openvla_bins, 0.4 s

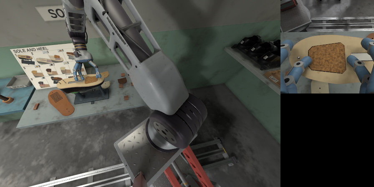R -319 -105 583, 12 95 30, -98 16 -12, 117, tips 18 -67 147, 18 67 147, -18 46 150, -18 -39 150. Base. Camera 644, 0 -56 -83

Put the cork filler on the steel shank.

128 128 127 128 128 128 220 128 138 128 128 124 128 128 133 125 128 128 126 128 128 128
